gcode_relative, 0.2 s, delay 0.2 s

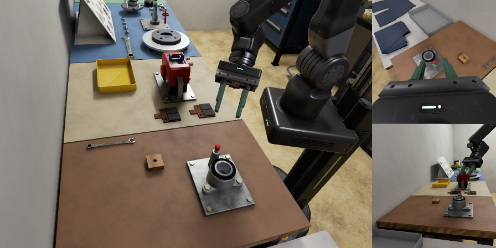R 371 258 183, 16 78 -60, 98 -19 1, 45. Camera 478 750 580, -1 -73 -69, -99 -9 10

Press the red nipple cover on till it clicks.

G91 G1 X0.0 Y-1.0 Z0.9 A-0.2 B0.1 C0.0 S82.7
